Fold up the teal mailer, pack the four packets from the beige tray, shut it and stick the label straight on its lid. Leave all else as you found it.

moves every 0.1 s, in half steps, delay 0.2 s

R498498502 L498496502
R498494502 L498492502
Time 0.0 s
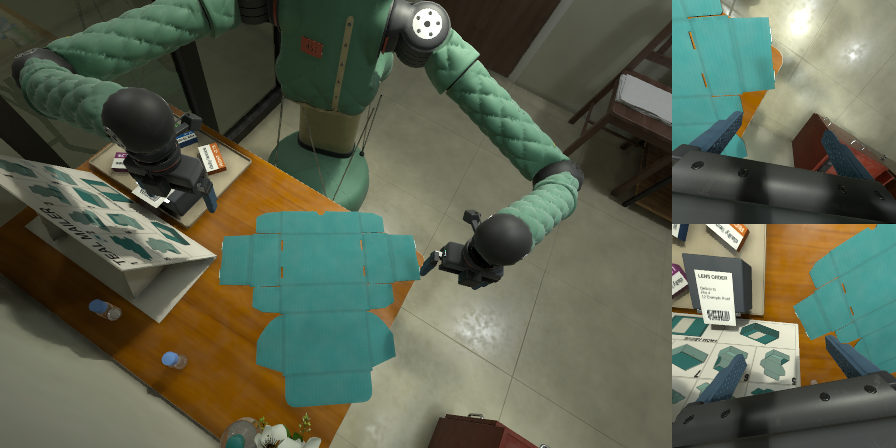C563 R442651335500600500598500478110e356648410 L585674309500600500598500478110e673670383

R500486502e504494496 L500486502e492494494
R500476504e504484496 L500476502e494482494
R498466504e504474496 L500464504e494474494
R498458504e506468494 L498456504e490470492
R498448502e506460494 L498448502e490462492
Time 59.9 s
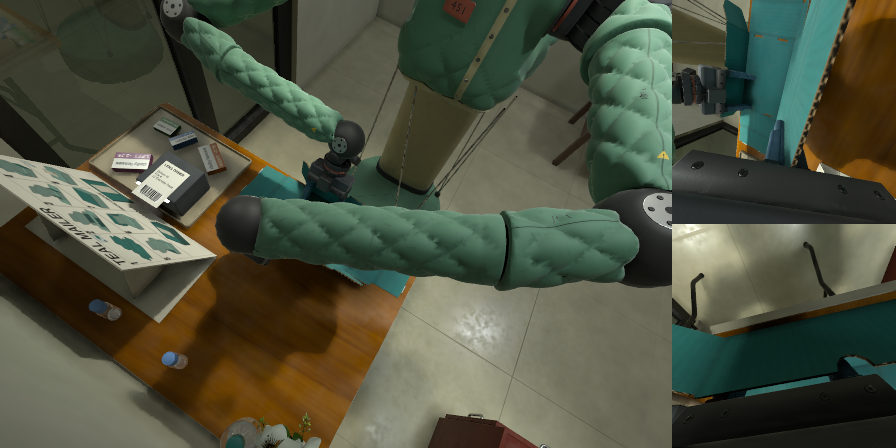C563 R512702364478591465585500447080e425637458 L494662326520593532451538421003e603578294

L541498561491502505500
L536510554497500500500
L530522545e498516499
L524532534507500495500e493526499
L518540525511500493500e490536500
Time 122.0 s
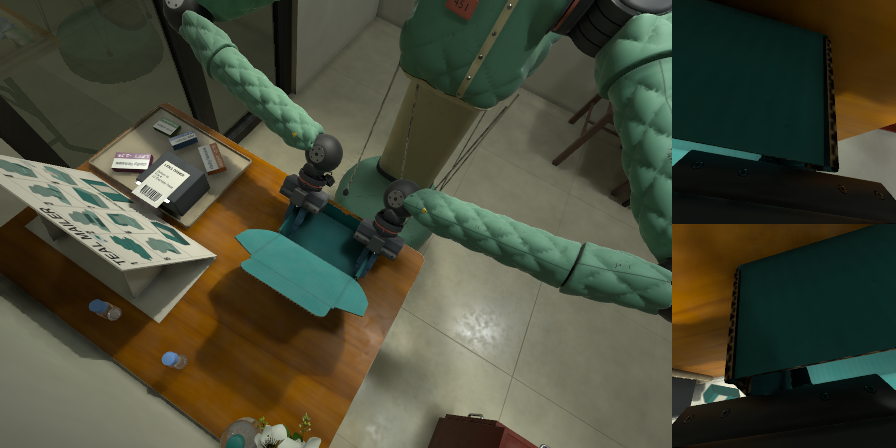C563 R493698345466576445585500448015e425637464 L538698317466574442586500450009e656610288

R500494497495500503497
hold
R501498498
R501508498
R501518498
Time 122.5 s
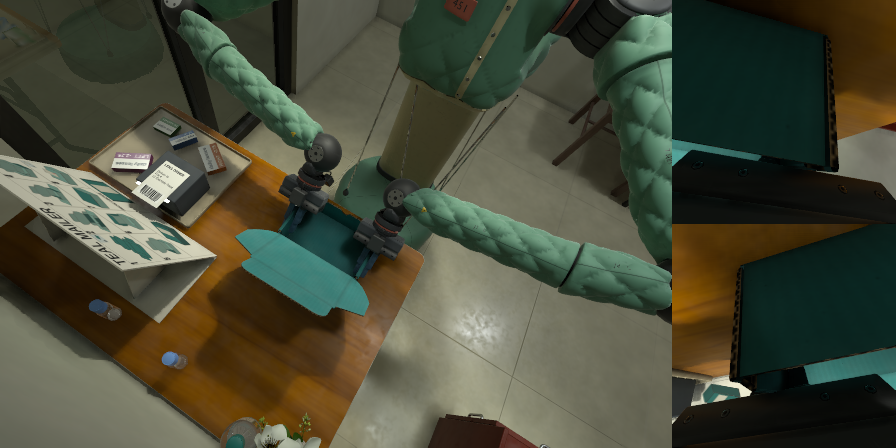C563 R492697345466576444585500448011e424636464 L538697317466574441587500450009e656610288

R501526498
R501530498
R501532498
R501534498
hold
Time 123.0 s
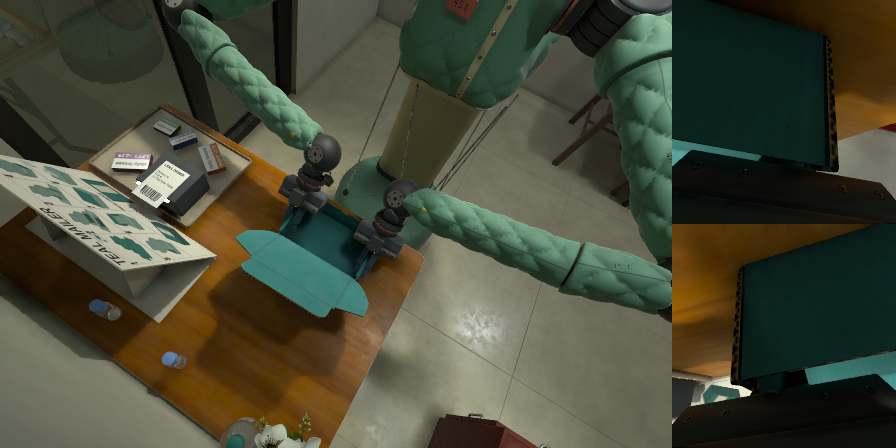C563 R492698345466576445585500448011e424636464 L538698317467574442587500450009e655610288

R501528498493500505506
hold
hold
hold
R500526497
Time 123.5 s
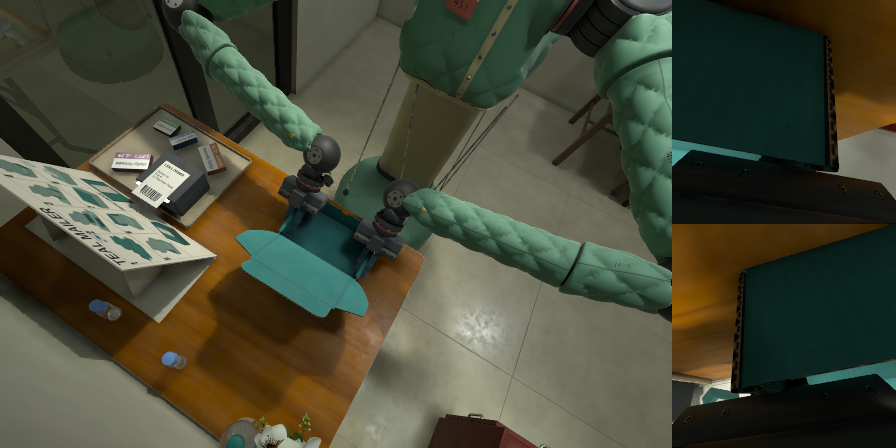C563 R492699345467578446585500448017e424637464 L538698317467574442587500450009e655610288

R500530497
R500532497
hold
hold
hold
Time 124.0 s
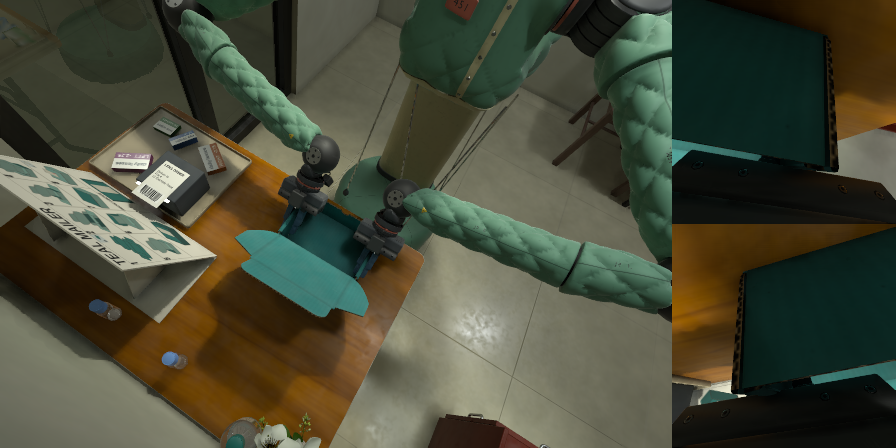C563 R492699345468578447586500449016e424636464 L538698317467574442587500450009e655610288

hold
hold
R498530496487502510510 L500502500492502507517
hold
hold
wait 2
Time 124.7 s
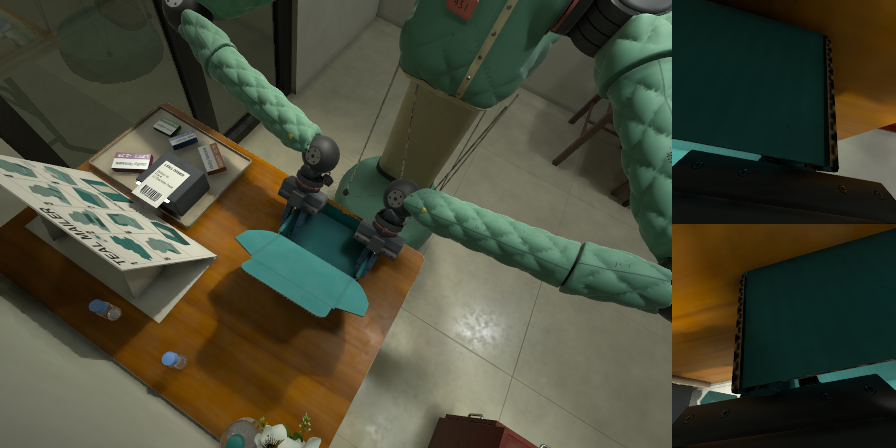C563 R493700345469579447586499449026e424636464 L538698317466574442587500450009e656610288

hold
hold
hold
R498522496
R498498496e503506497 L503498503
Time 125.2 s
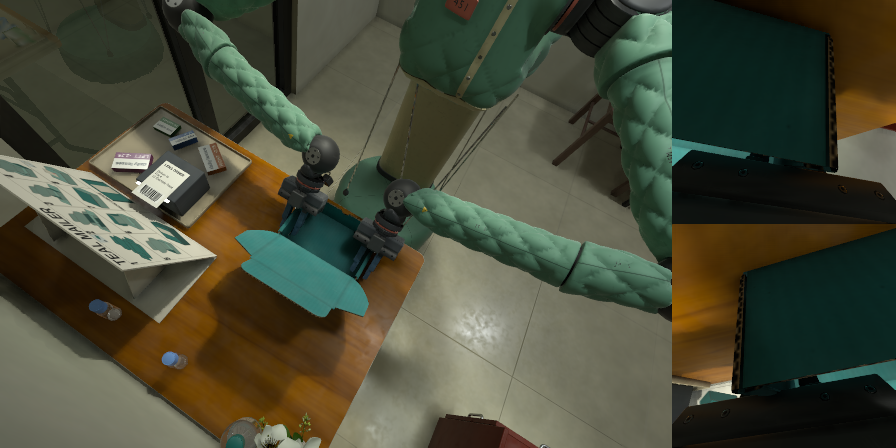C563 R493700345469579447586499449026e424636464 L538697317465573441586501450026e656610288

R502468504491496508500 L507488508500506503500
R514434524499484507500 L516466521511522506500
R521410548512474504500 L526444534522536508500e587444498
R507406562522468502500 L533434539528544507500e604424499
R481418565526466500500 L535436530531546507500e603418506
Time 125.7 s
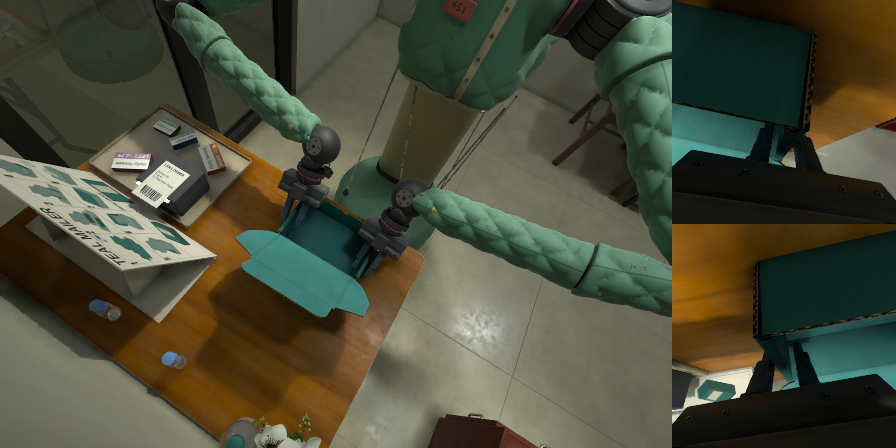C563 R494691348471579446590502456026e422633465 L540694319458576450581505441026e661608287

R451436564527466499500 L538444513533546506500e605412513
R434456560527468499500 L541448494533544506500e600408516
R433478551522474498500 L537458483529538505500
R441492545517478498500 L530468478525532504500e553444517
R445496540516480500500 L526472474522528505500e533448514
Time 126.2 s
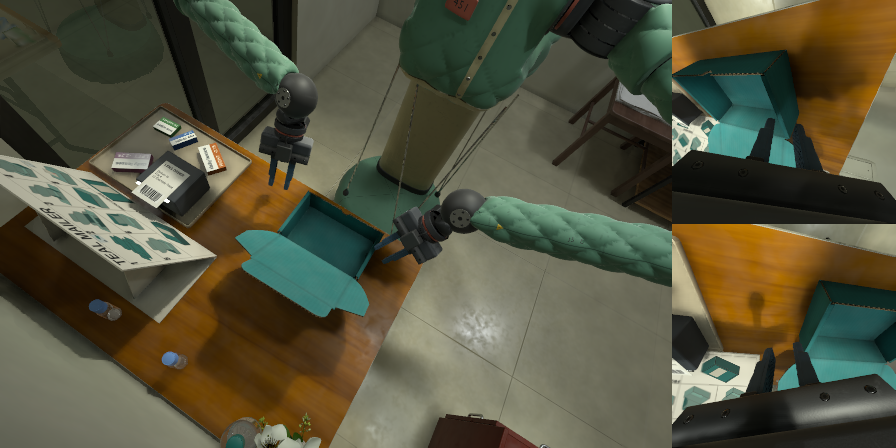C563 R484674364485590458598509485026e415610483 L549679323442581492551528419026e688586290

R453498536516484500500 L520480472519524505500e512448507
R459500531514486498500 L514484467515522504500e505470504
R458502530511486499500 L512490466516520503500e515510504
R458500530513484500540 L512490469516520503500e526544506
R449500538516482500540 L515490463519526502500
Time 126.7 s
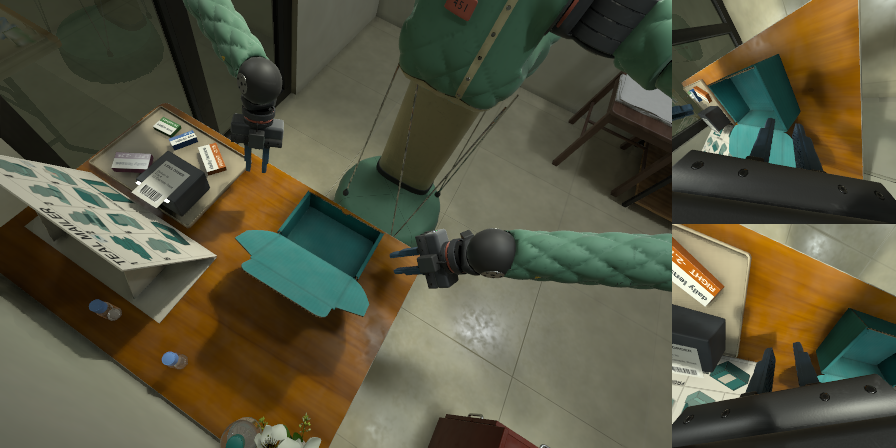C563 R470674374493595469600509503026e415602499 L554674315441578519531544416026e698572294

R441500545518478499540 L515490453522532505500
R430502552521476499525 L509494448526538506500
R421502557523472500500 L497498446531542507500
R413502561524470499500 L483502448532544508500e416562473
R411502562524470499500e506486525 L466510452531544507500
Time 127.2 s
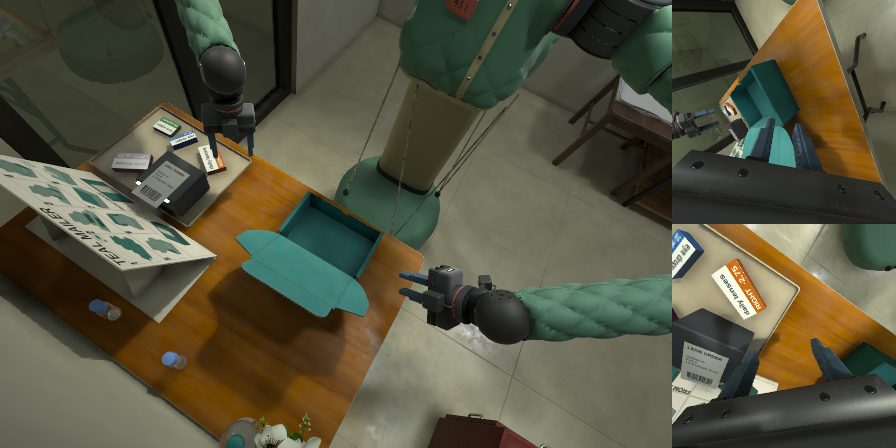C563 R454675385498599484597506524072e416597511 L557672303448569550506561421026e703587295

R427502552521474499500e502486514 L453514457531542507500
R463498530513486500500e500496497 L447518460532544505500e351592480
L454518468526538506500e369602494
L477510484513520503500e422566501
R504496501 L497502497
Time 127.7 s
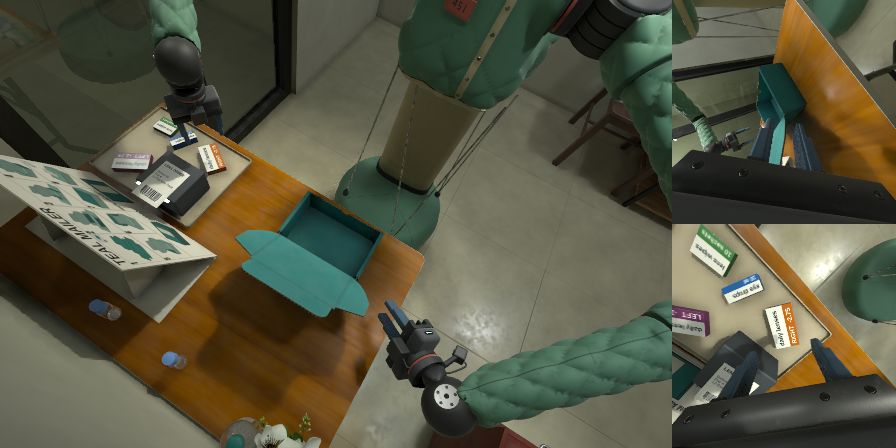C563 R437676397501600500590499544072e418593519 L546675290472546584474581447026e676604289

L505496504500500500500
hold
L502500501
hold
hold
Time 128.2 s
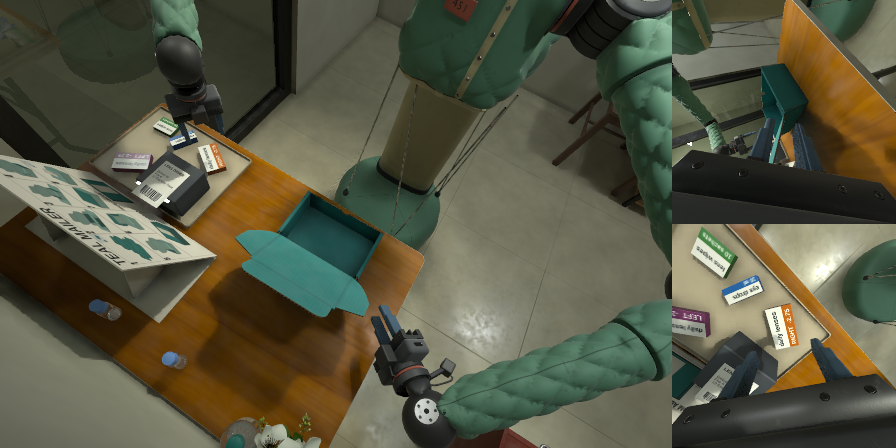C563 R437675397500600500590500544072e418593519 L544676289476543587470582452026e668612289

R501498498 L504500498
L505500497
hold
hold
hold
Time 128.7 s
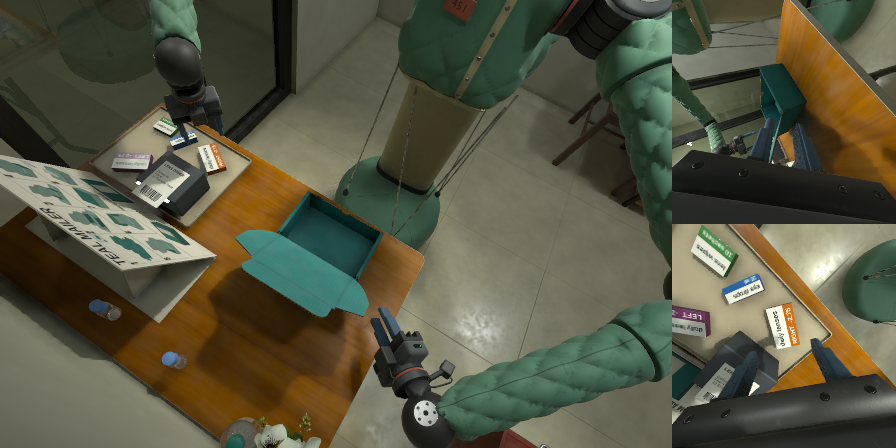C563 R436676397500600500590499543072e418593519 L544677288476543587471582452026e668612289

R502522507499498502503
R504546511499496502503
R502556510500498500503
R502554504500500500495
R503556500
R503554500
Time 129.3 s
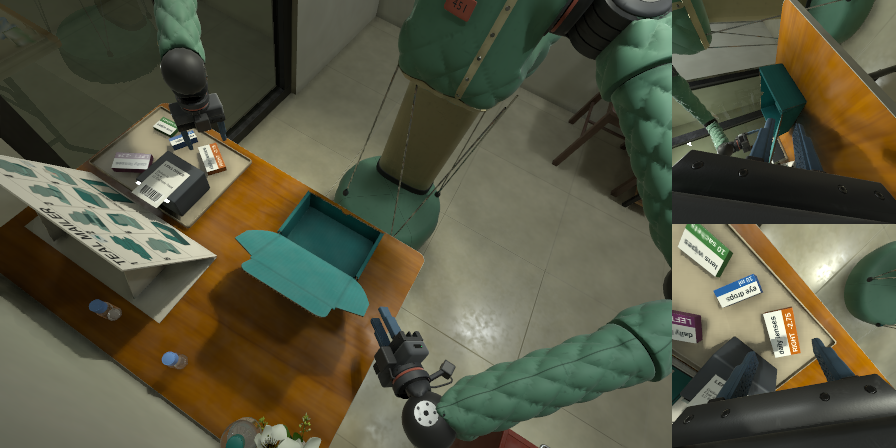C563 R436684398500600500589500545075e418595519 L544677288476543587471582452026e668612289

R503550500
R502542501
R503530503
R502514501
R503506500e495500481
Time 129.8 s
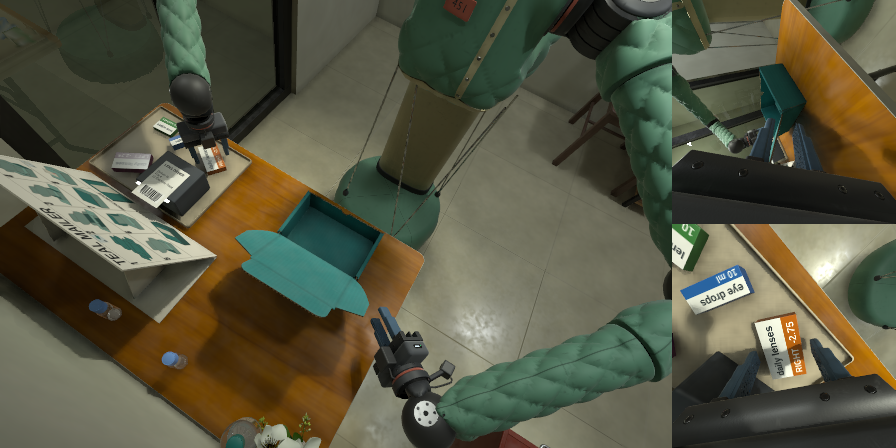C563 R437699398500600500589500545070e417599515 L544677288476543587471582452026e668612289

Re495498483
hold
R503496503500500500476 L503498503
R502496501
hold
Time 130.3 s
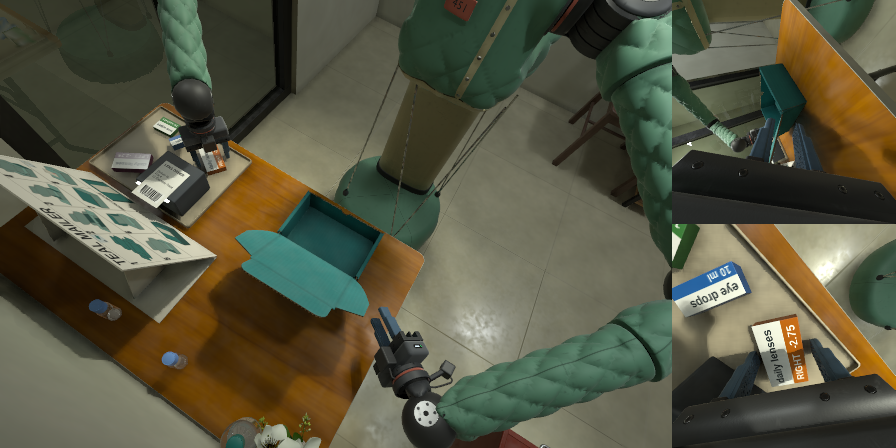C563 R437701398500600500589500545070e417599514 L544677288476543587471582452026e668612289

hold
hold
hold
R503492500
R503464500
R502434501
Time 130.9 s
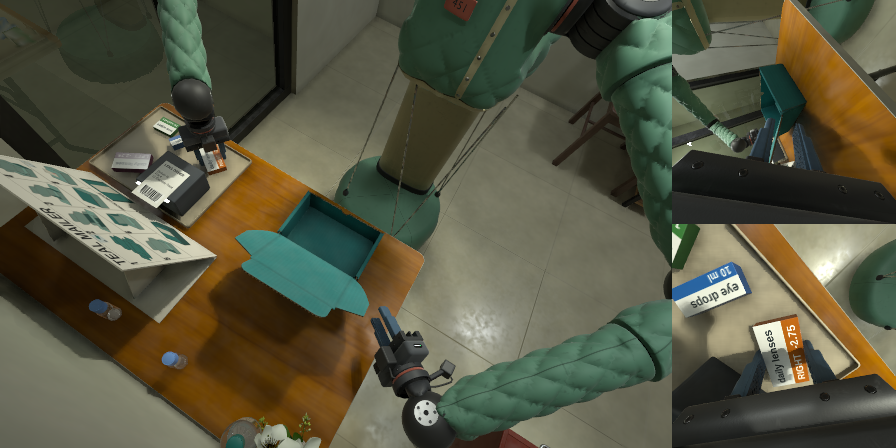C563 R436701398500600500589500545051e417599514 L544677289476543587471582452026e668612289

R503420503
R503420503
R502418501
R503426500
R503452500
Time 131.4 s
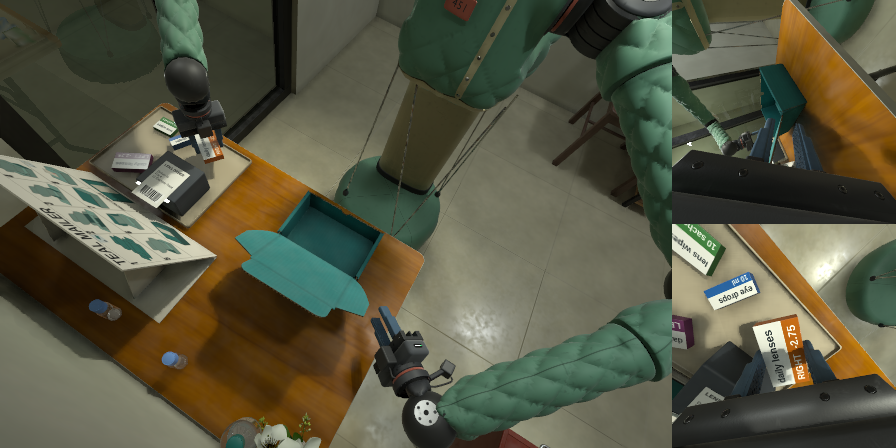C563 R437686398500600500589500545051e418595519 L544677289476543587471582452026e668612289

hold
hold
hold
R502496501
hold
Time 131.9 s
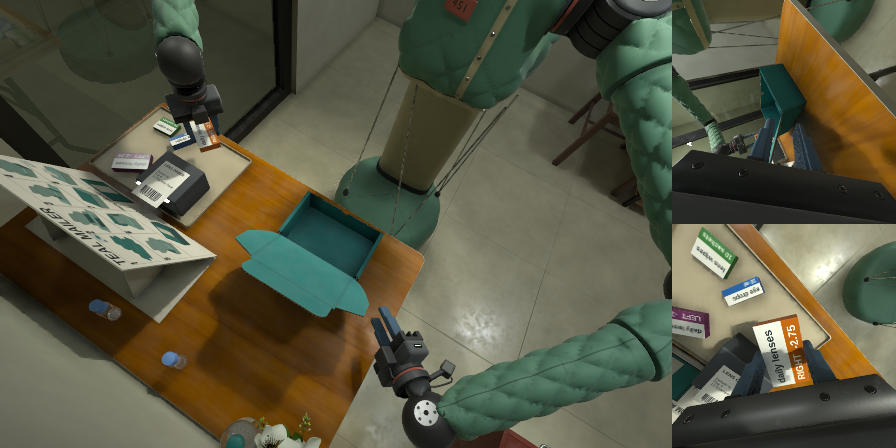C563 R437676398500600500589500545051e418593520 L544677289476543587471582452026e668612289

R503494503
R503494503
R503494503
hold
hold
R539496475500512500500
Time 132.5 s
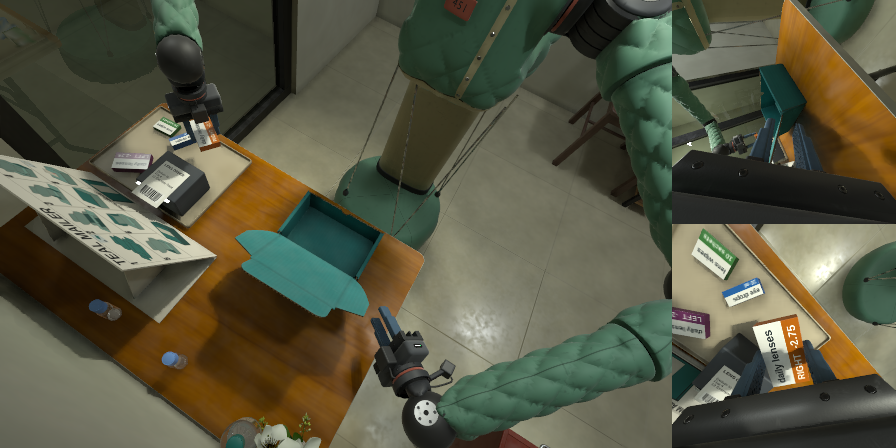C563 R437676398500600500589500545051e418593521 L544677289476543587471582452026e668612289

R575496448500522500500e480514417
R595496433502526501500e476520399
R592494433500528500500e482524398
R593496439498528499500e487528402
R593494439498528499500e490526394
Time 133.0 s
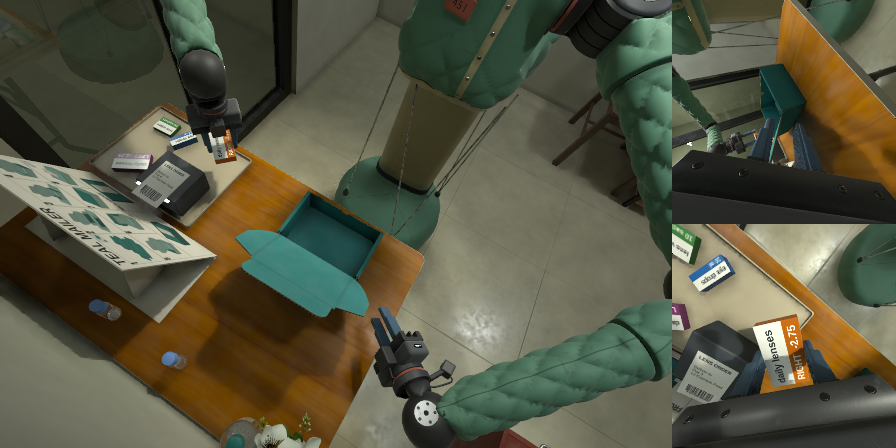C563 R451676388500600500595500530051e415595508 L544677288476543587471582452026e668612289

R590494439500526500500e494526390
R590496439500526500500e500530385
R591498438500526500500e505530383
R593496436500528500500e510528379
R593494436498528499500e516526382
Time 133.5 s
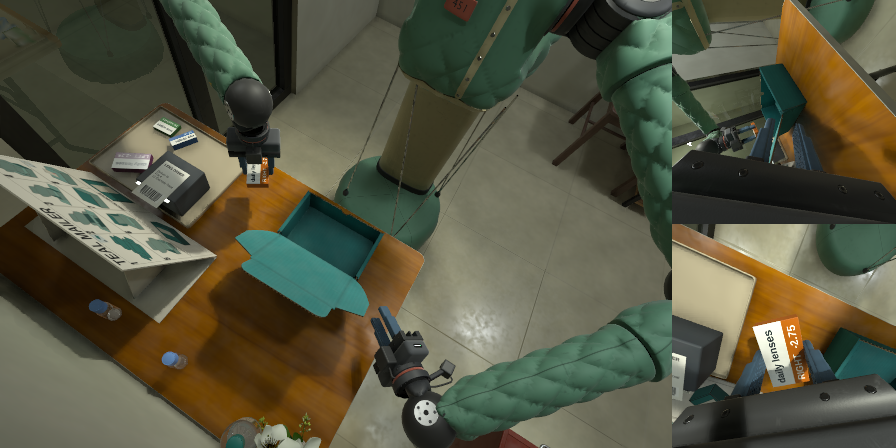C563 R475675371500600500600500505051e414601483 L544677289476543587471582452026e668612289

R590496439498526499500
R591496438500526500500
R591496438500528500500
R591496438498528499500e539526385
R589496438497526500500e541518389
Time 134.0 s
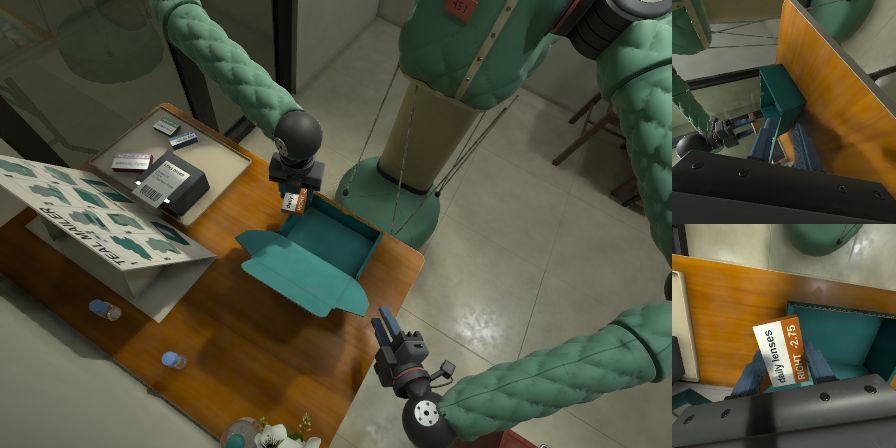C563 R499675354500600501598500480051e418608453 L545677289476543587471582452026e668612289

R591494438499526502500
R586500441500526500500
R577526449498524499500
R557556461498518499500
R531584481498510499500e534554471 L497496503498500499500
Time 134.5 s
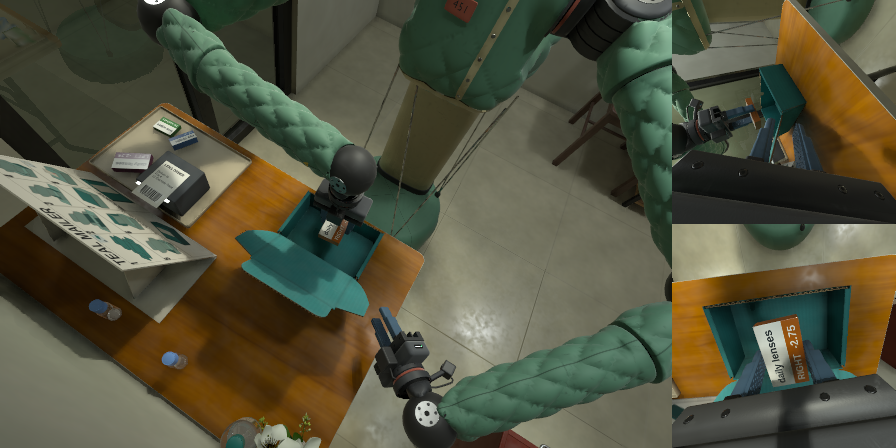C563 R523676337500600500590500456051e429614424 L545677288476543587470582452026e668612289

R508596496e521548494 L497496503
R497580503
R497558503
R499534504
R500520503
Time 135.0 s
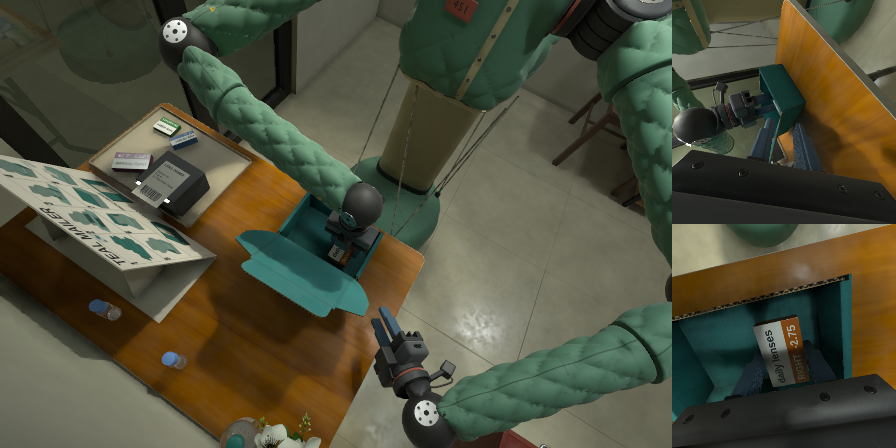C563 R529697333500600500587500451051e437626418 L544677288477543587471582451026e668611289

hold
hold
hold
hold
R497498503
hold
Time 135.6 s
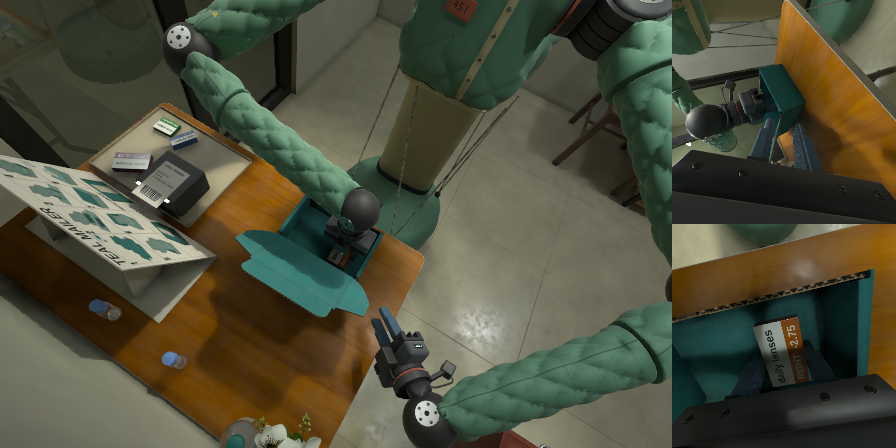C563 R529701333500600500587500451051e437629418 L545677288477543587471582451026e668611289

R497498503
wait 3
R500498503500500500515
R500498503500500500514
hold
hold
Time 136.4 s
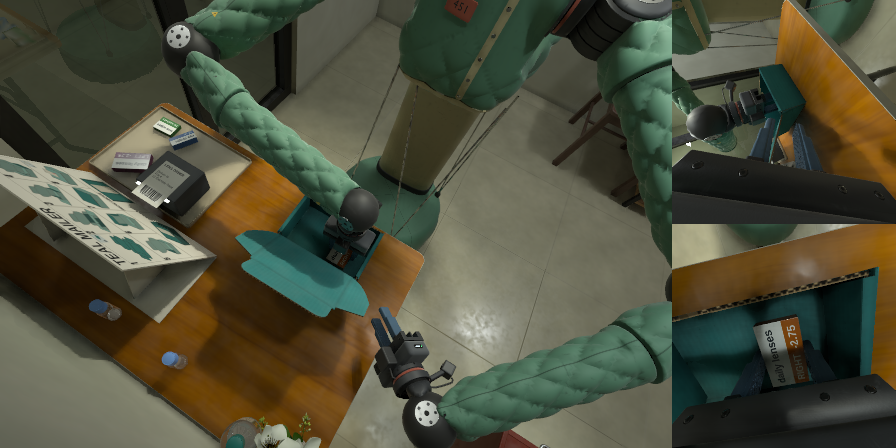C563 R528701333500600500587500451051e437629419 L545677288477543587471582451026e668611289

hold
hold
R499472502
R499428502
R497396503e489452488
R495386509e486444492
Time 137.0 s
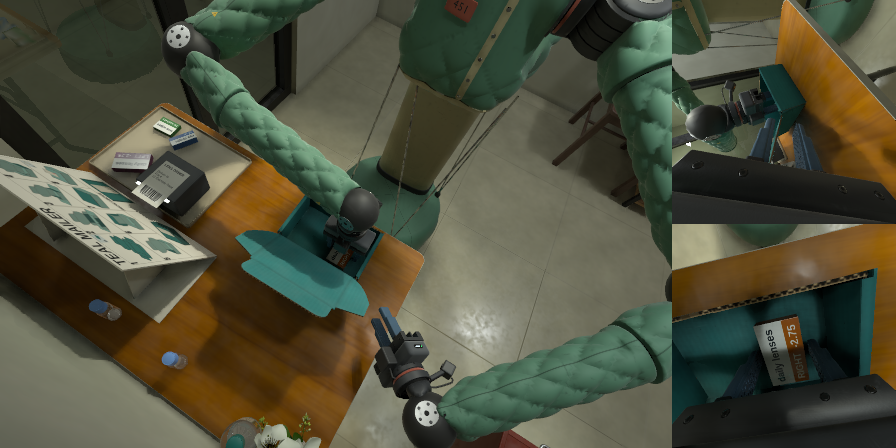C563 R528700333500600500587500451065e437628418 L545677288477543587471582451026e668611289

R476402520500504500500
R446432539502512501500
R419464553500520500500
R408486560500522500500e456486593
R406496563500520500500e459486598
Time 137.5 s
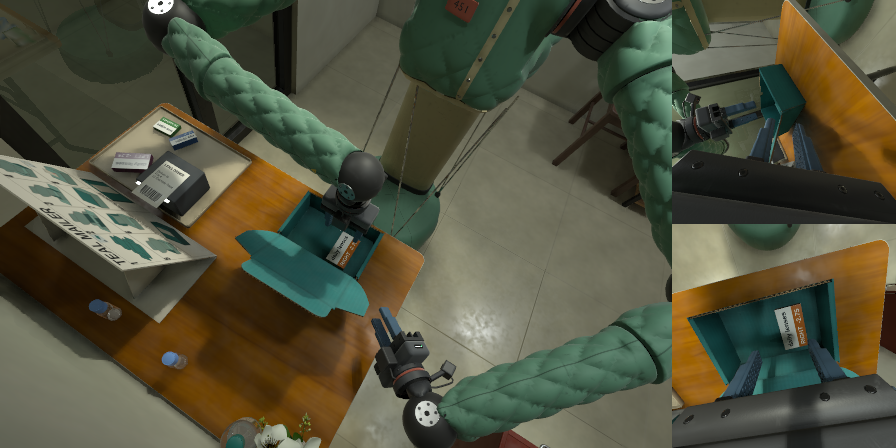C563 R523675337500600500585500447065e430615423 L545677288477543587471582451026e668611289

R407498561500520500500e465486598
R410498561500520500508
R406496563500522500500
R404498561502522501500
R407498558502520501500e483482594
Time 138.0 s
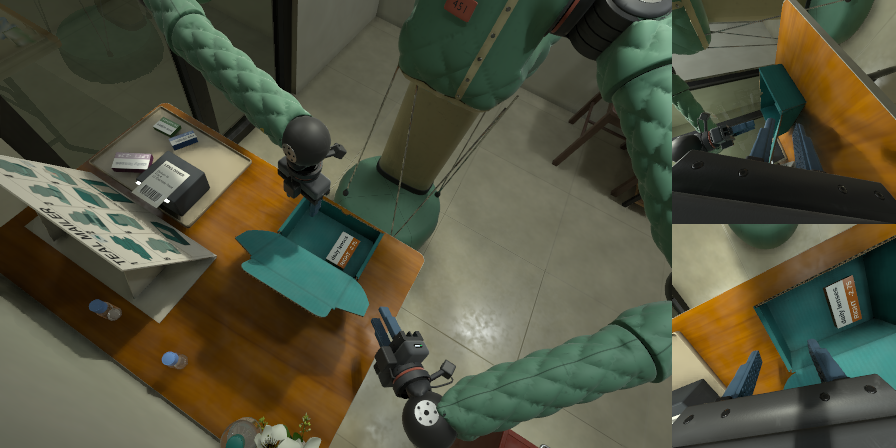C563 R498673353500600499573500432065e419611451 L544677288477543587471582451026e668611289

R403498553500522500500e487480592 L502498501
R402498545500522500500e492482583
R397500538500520500500e496484572
R397500532500520500500
R395500531502520501500
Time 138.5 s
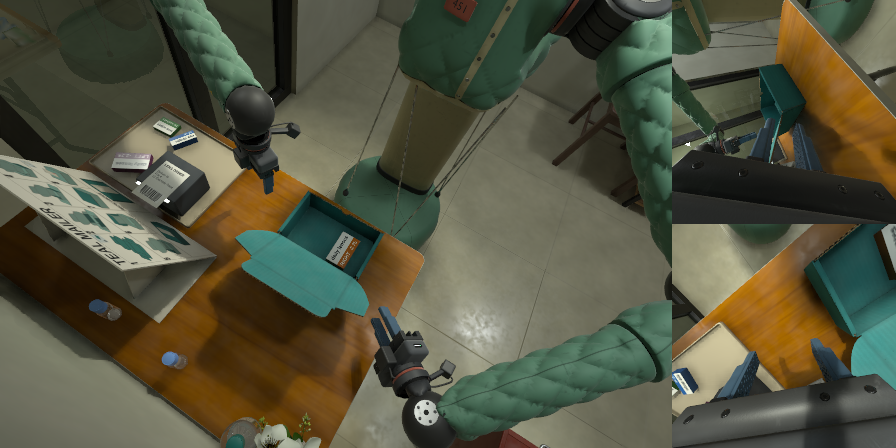C563 R472674367500600499558500418073e414606479 L544677289477543587471582451026e668611289

R396498530502520501500
R396500530500520500500
R396498530500522500500e503486538
R394498530499522502500
R396498530499520502500
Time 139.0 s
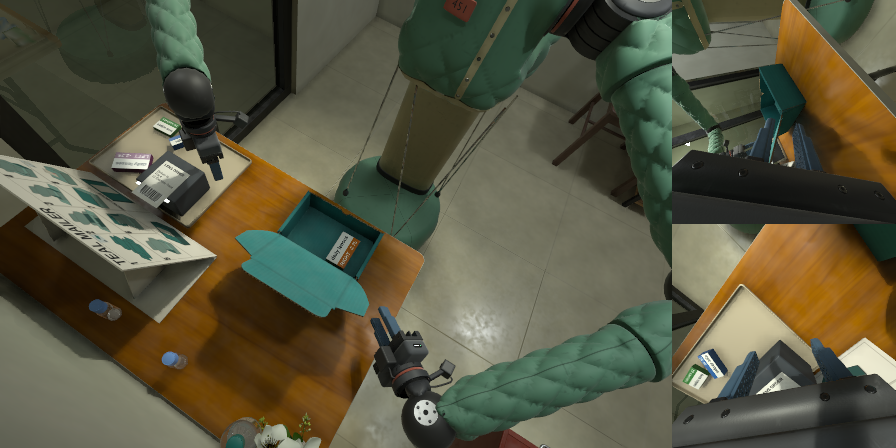C563 R443674375500600500542500409073e414602497 L544677289477543587471582451026e668612289

R395500531502520501500
R394498530502522501500
R394498530499522502500
R396498530499520502500e501496506
R398498531500520500500e498494496
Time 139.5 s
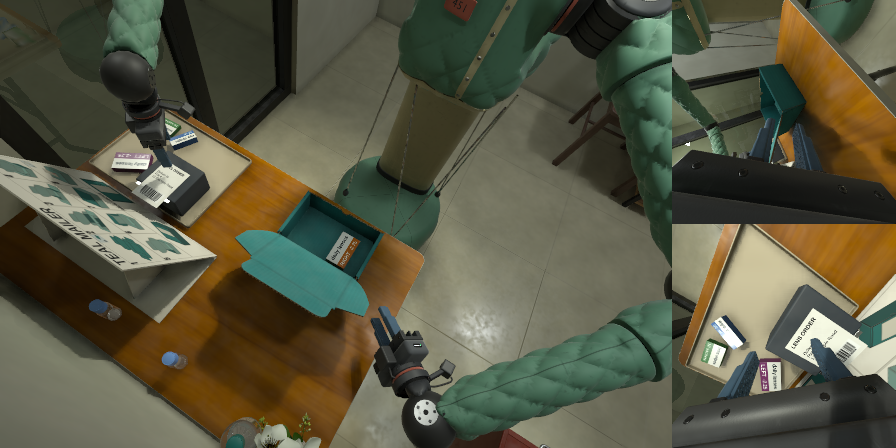C563 R414675383500600500523500403073e416598508 L544677289477543587471582451026e668611289

R396496530502520501500
R419496524500516503500
R462496513
R495498503499502502500
hold
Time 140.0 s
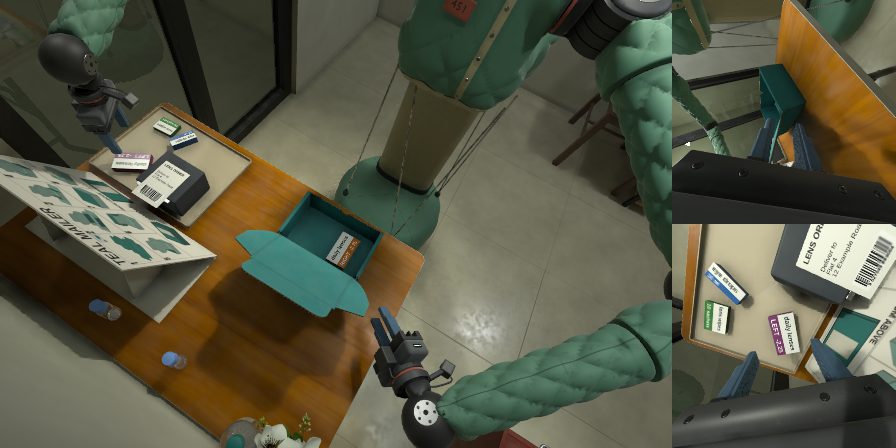C563 R387675390500600500505500400073e416596512 L544677289477543587471582451026e668612289

hold
hold
hold
R506496499
hold
hold
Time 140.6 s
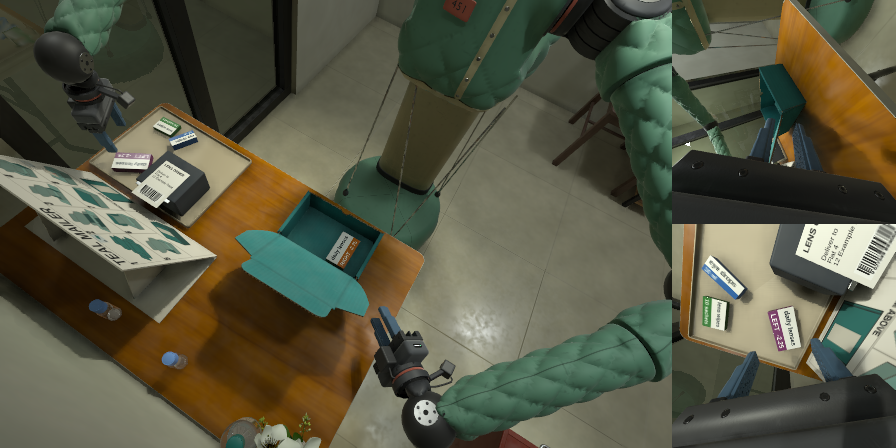C563 R386676391500600500504500400073e416596512 L544677289477543587471582451026e668612289

R503496500
hold
R503500500500500500503
R501528498
R501564498500500500494
R500584500
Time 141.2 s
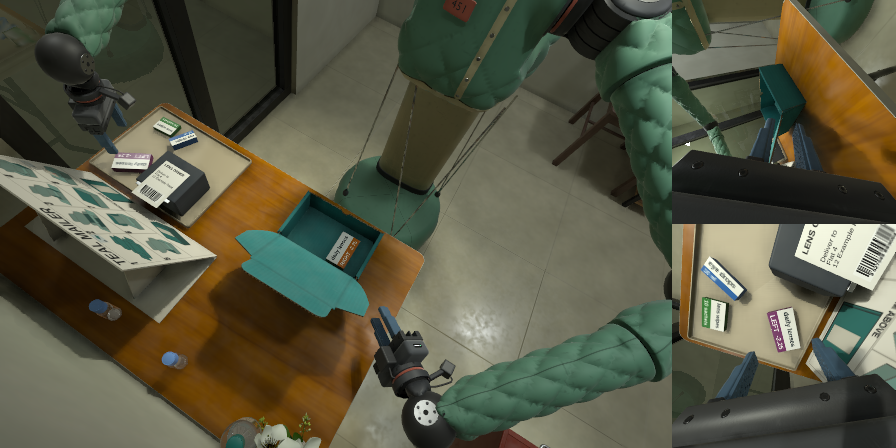C563 R386676390500600500504500400076e416597512 L544677289477543587471582451026e668612289

R498582499
R501568498
R503550500e496520466
R502530501
R503514500
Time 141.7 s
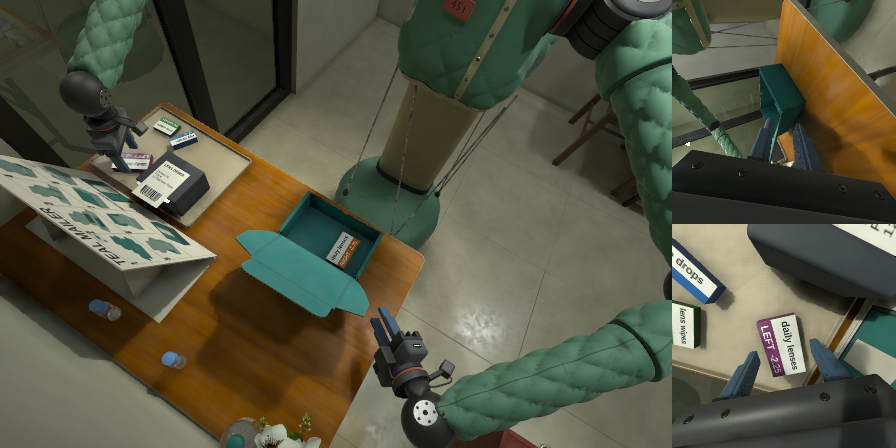C563 R386696389500600500504500400070e416603508 L544677289477543587471582451026e668612289

R504506501
hold
R502496501500500500477
hold
hold
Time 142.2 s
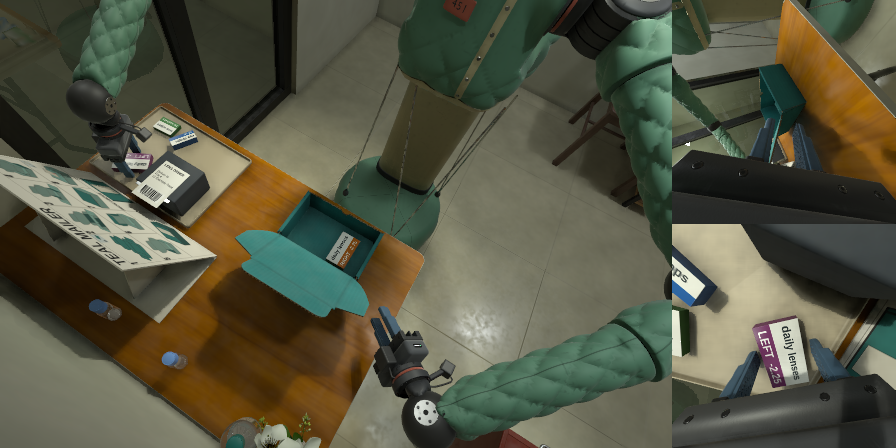C563 R386701390500600500504500400070e416604506 L544677289477543587471582451026e668612289

hold
R503492500
R503466500
R502436501
R502418501
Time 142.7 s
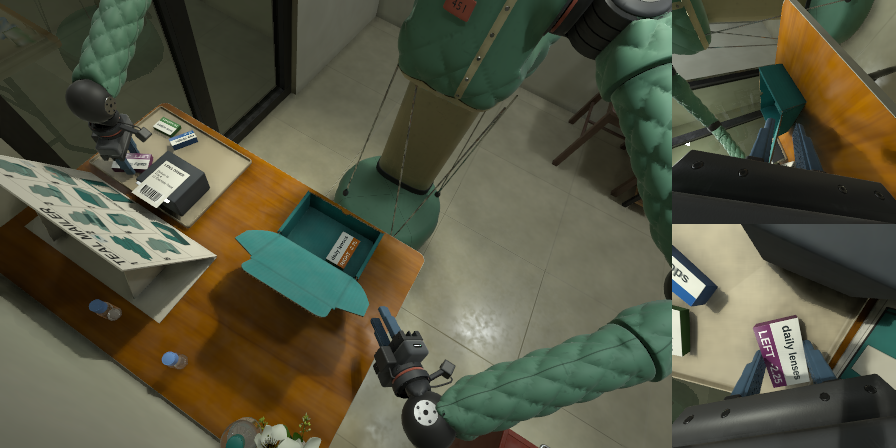C563 R386700390500600500504500400051e416604506 L544677289477543587471582451026e668612289

R503418503
R503418500
R502424501
R502448501
R502478501
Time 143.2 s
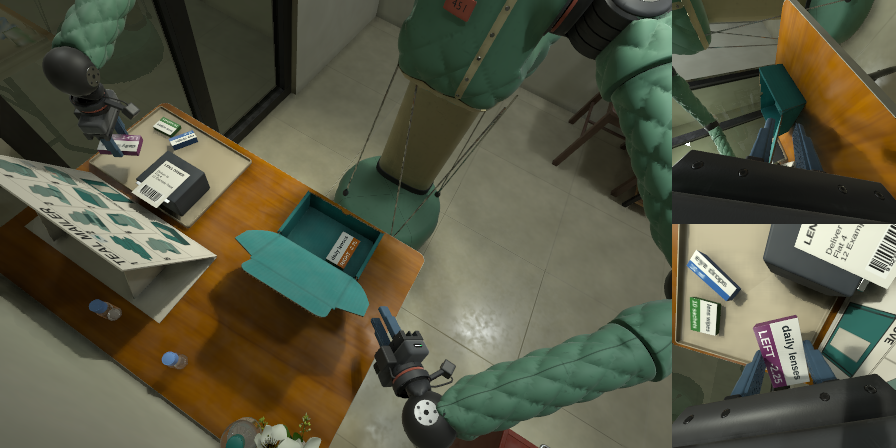C563 R386680390500600500504500400051e416599510 L544677289477543587471582451026e668612289

hold
R503496500
R508496499
R543494491502492501500e495498478
R584494478502484501500
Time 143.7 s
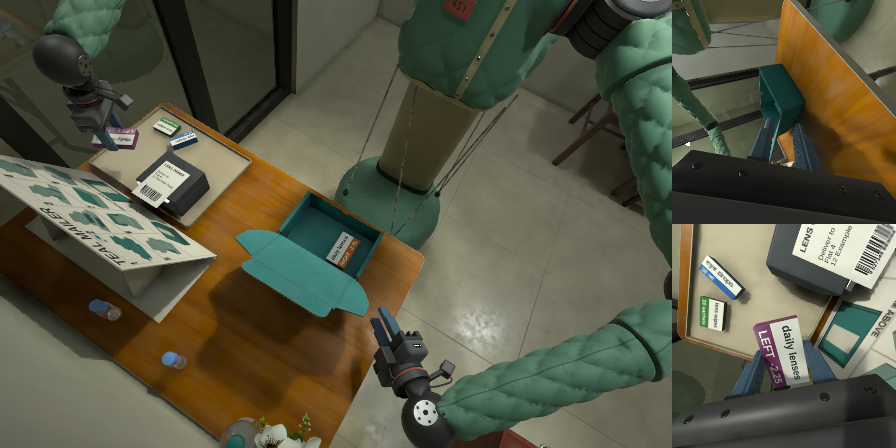C563 R386676389500600500504500400051e416598511 L544677289477543587471582451026e668612289

R606490470500480500500
R614492471498478499500
R609494473500480500500
R611494471501480498500
R608494471501480498500e493514451
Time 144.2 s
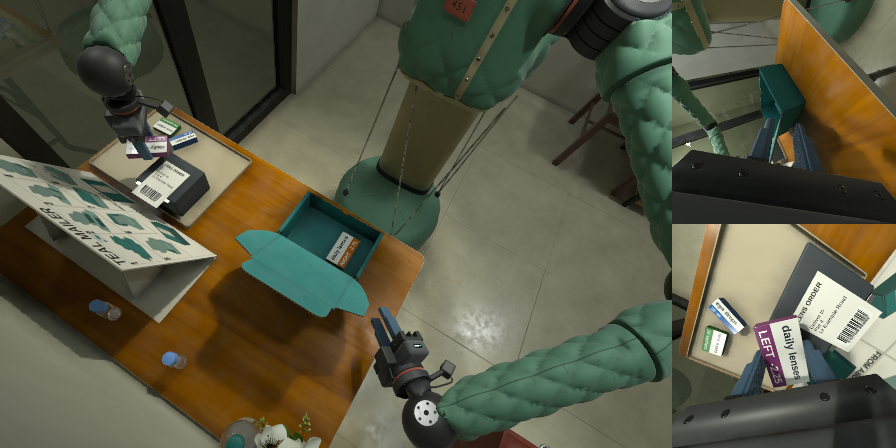C563 R409675383499600500520500402051e416597509 L544677288477543587471582451026e668612289

R611494471500478500500e493512451
R609494470500478500500e494516444
R611494471498480499500e495518439
R608492471498480499500e496516435
R608492471500480500500
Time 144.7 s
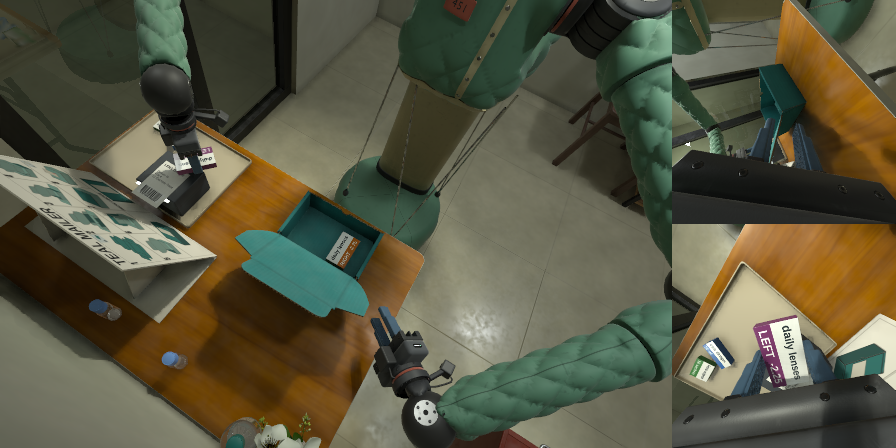C563 R435675376499600500537501407051e415600500 L544677289477543587471582451026e668611289

R609494473501480498500
R612496472501478498500
R608494469500478500500
R609494464500478500500e505520404
R604496458500480500500e510518395
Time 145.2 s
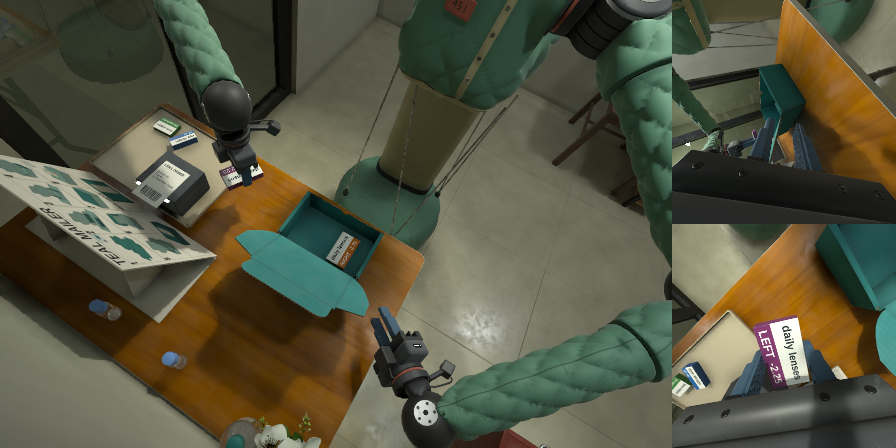C563 R467674368500600500556500417051e414605484 L544677289477543587471582451026e668612289

R600498449500480500500e515520389
R598498443498480499500
R597498440498480499500
R596500441500478500500
R593500442500478500500e538522386
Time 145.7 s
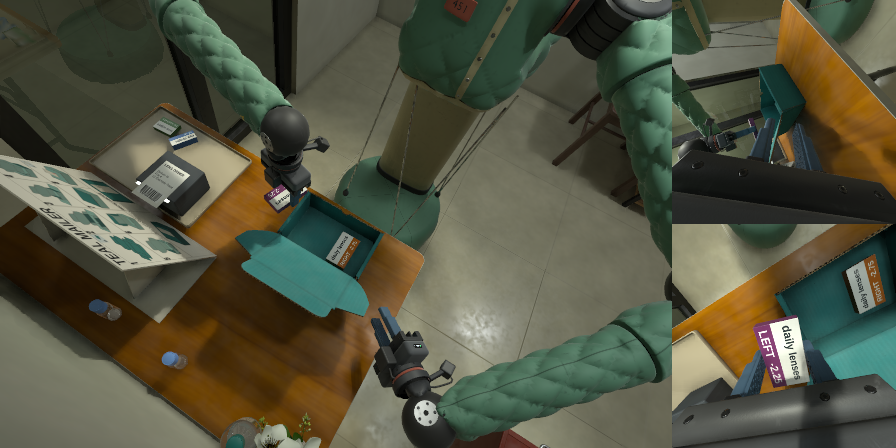C563 R493674355500600500570500429051e417610458 L544677288477543587471582451026e668611289

R596498441498480499500e543516386
R596500441498480499500e548516390
R592510443500478500500e551518395
R581526450500480500500
R555558467
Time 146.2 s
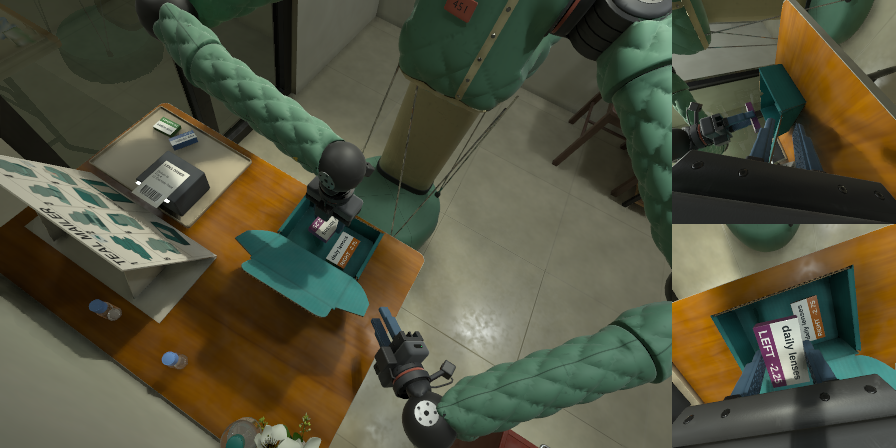C563 R519675338500600501583500444051e427614429 L545677288477543587471582451026e668611289

R523586488498496499500
R504584501
R499558504
R499536504e507516498
R499520502
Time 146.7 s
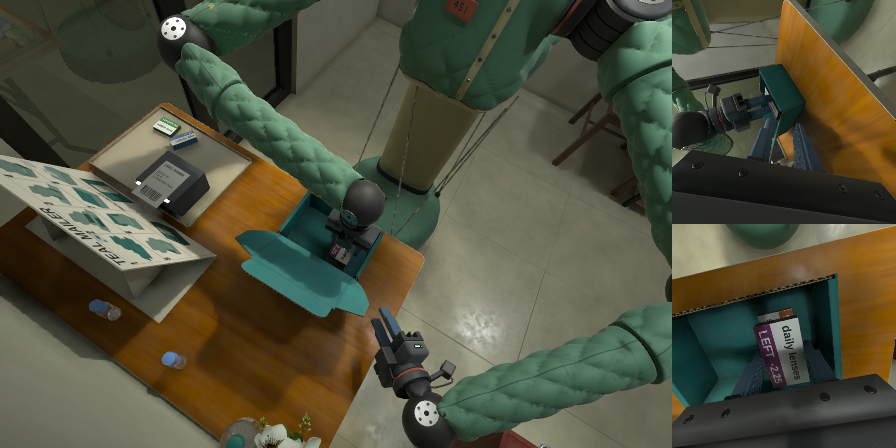C563 R529692332500600501587500450051e436624417 L545677288477543587471582451026e668611289

R499506502
R500502503
hold
hold
hold
hold
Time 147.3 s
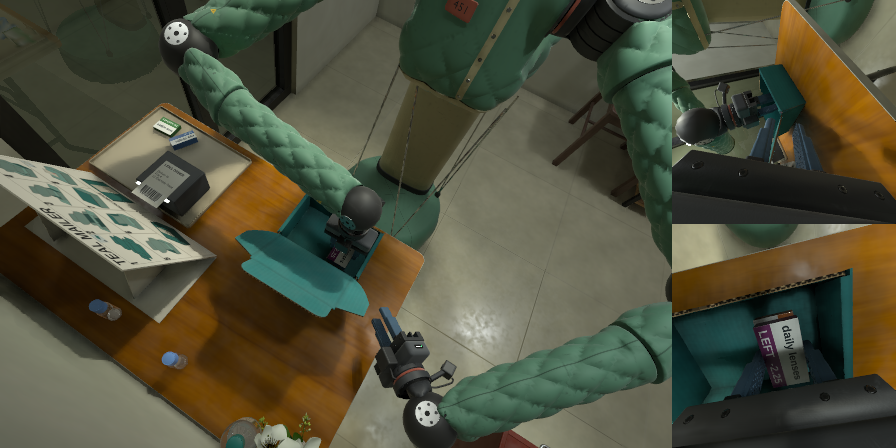C563 R529697332500600500587500450051e437626417 L545677288477543587471582451026e668611289

R497496503
R496498505
hold
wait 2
R500496503499500502515
R500496503499500502514
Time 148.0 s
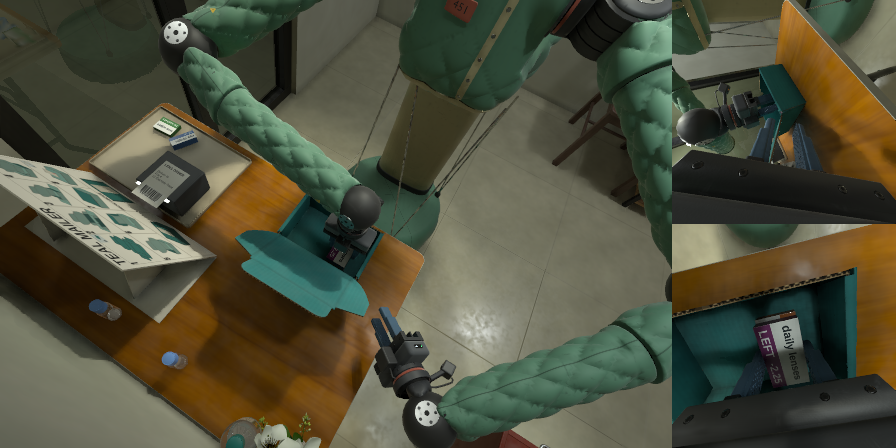C563 R528697332500600500587500450051e437626418 L545677288477543587471582451026e668611289

R500496503500500500500
hold
R499498502
hold
R500478503
R500434503
